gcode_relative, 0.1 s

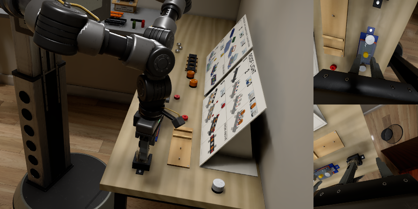R 576 -308 126, 0 0 -100, 15 -99 0, 59. L 475 -71 70, 1 0 -100, -95 -31 -1, 27. Base. Camera 886 -1008 773, -33 77 -54, 89 44 9

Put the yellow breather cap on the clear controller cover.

T2 G91 G1 X-9.5 Y17.8 Z8.0 A0.0 B0.0 C0.0 S59.9
